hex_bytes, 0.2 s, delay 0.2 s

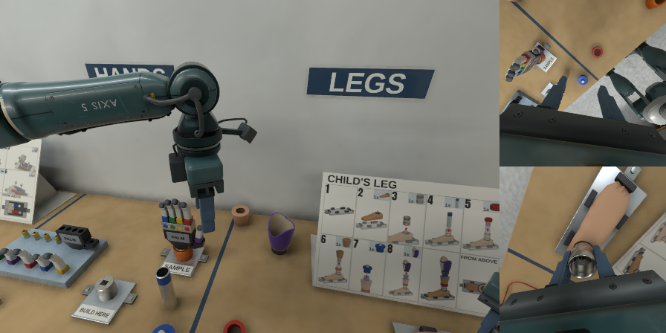R 460 488 225, -5 100 -5, -58 1 81, 37. L -79 262 321, -2 100 0, 33 1 -94, 57. Base. Camera 570, 0 47 88, 100 0 0

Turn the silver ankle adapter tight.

7FA7F67FF7CA80BAA2FD88008008008008008007C5800800800
